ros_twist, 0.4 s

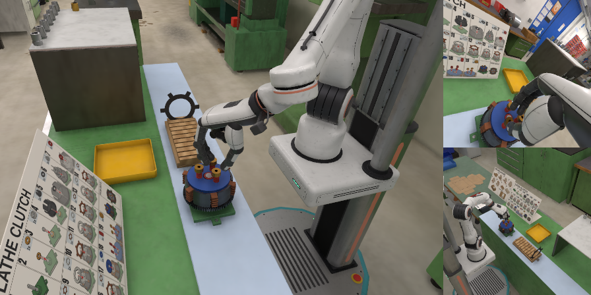R 452 117 1009, 6 -6 -100, 68 -73 8, 26, tips 21 43 177, 34 90 178, 9 90 178, -14 57 94, -31 55 85. Base. Camera 642 705 1498, -26 -77 -59, -95 30 4

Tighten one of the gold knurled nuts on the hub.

twist: {linear: {x: 0.001, y: 0.001, z: -0.010}, angular: {x: 0.01, y: 0.00, z: 0.02}}
gripper: {position: 0.026}
thumb: {thumb_x: 0.000, thumb_y: 0.000, thumb_z: 0.000}
index: {index_x: 0.000, index_y: 0.000, index_z: 0.000}
middle: {middle_x: 0.000, middle_y: 0.000, middle_z: 0.000}
ring: {ring_x: 0.000, ring_y: 0.000, ring_z: 0.000}
little: {little_x: 0.000, little_y: 0.000, little_z: 0.000}
cmd_vel: {linear: {x: 0.000, y: 0.000}, angular: {z: 0.000}}
